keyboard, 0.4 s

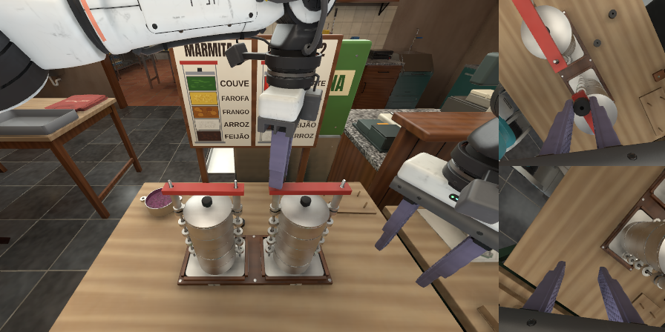R 251 308 156, 0 100 0, -50 0 87, 55. L 55 233 276, 0 100 0, 36 0 93, 26. Base. Head 0 37. Camera 546, 0 61 80, 100 0 0

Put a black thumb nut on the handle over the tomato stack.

L> f9 x10
